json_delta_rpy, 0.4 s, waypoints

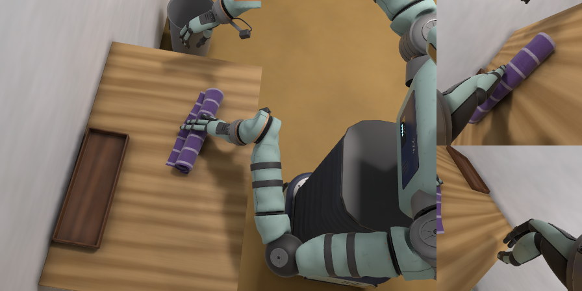R 662 -269 843, 20 8 -98, 92 34 21, 18, tips 13 24 104, 18 55 106, 3 55 105. L 560 -31 762, 9 -2 -100, -98 15 -9, 24, tips 46 -88 61, 23 -120 82, 4 -129 86. Base. Camera 567 430 1762, -2 -40 -91, -98 -15 9

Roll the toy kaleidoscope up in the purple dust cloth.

{"right": {"position": {"x": 0.5, "y": -0.1, "z": -0.8}, "rotation": {"roll": 0.0, "pitch": 0.1, "yaw": 0.0}, "grip": 0.22, "thumb": {"thumb_x": 0.0, "thumb_y": -0.7, "thumb_z": 0.7}, "index": {"index_x": 0.0, "index_y": -0.1, "index_z": 0.0}, "middle": {"middle_x": -0.1, "middle_y": 0.5, "middle_z": 0.2}}, "left": {"position": {"x": 35.8, "y": -6.0, "z": -11.3}, "rotation": {"roll": 0.2, "pitch": -2.1, "yaw": 0.0}, "grip": 0.31, "thumb": {"thumb_x": -0.1, "thumb_y": 0.2, "thumb_z": 1.7}, "index": {"index_x": -1.0, "index_y": -1.0, "index_z": 0.0}, "middle": {"middle_x": -0.1, "middle_y": -0.1, "middle_z": -0.1}}, "base": {"forward": 0.0, "left": 0.1, "turn_left": 0.0}}
